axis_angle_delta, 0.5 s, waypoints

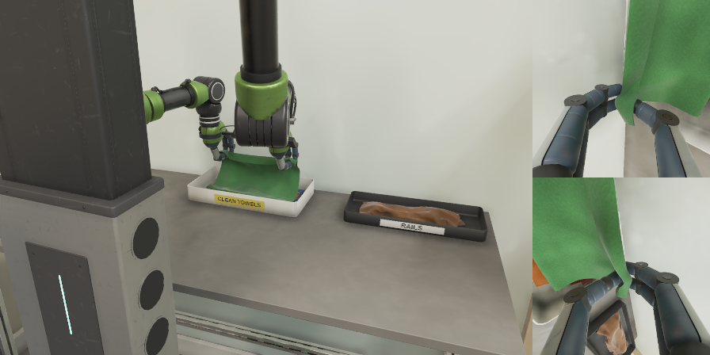R 582 -104 121, 65 -4 -76, 76 -4 65, 0, tips 0 -4 142, 12 7 145, -12 7 145. L 594 112 120, 65 -3 -76, -76 4 -65, 0, tips 0 4 142, 12 -7 145, -12 -7 144. Base. Camera -588 -517 566, 86 36 -37, 38 -92 0

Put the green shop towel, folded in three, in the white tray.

right position: 2.4 0.1 -3.5; rotation: 0.10 0.99 0.07 7.0; thumb: 0.0 0.7 -0.3; index: 0.0 -0.7 -0.3; middle: 0.0 -0.8 -0.3
left position: 2.2 0.1 -3.5; rotation: 0.07 1.00 -0.05 7.1; thumb: 0.0 -0.7 -0.3; index: 0.0 0.7 -0.3; middle: 0.0 0.7 -0.3
base: 0.0 0.0 0.0
